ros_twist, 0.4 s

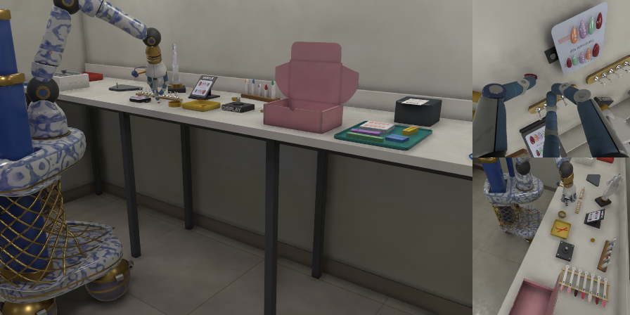R 395 -314 839, 36 10 -93, 90 23 37, 20, tips 0 -37 146, 8 4 147, -7 5 147. Base. Camera -1387 -1100 1153, 92 23 -30, 24 -97 -1

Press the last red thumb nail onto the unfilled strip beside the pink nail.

twist: {linear: {x: 0.013, y: -0.002, z: -0.011}, angular: {x: -0.01, y: 0.00, z: 0.01}}
gripper: {position: 0.020}
thumb: {thumb_x: 0.000, thumb_y: 0.000, thumb_z: 0.000}
index: {index_x: 0.000, index_y: 0.000, index_z: 0.000}
middle: {middle_x: 0.000, middle_y: 0.000, middle_z: 0.000}
cmd_vel: {linear: {x: 0.000, y: 0.000}, angular: {z: 0.000}}
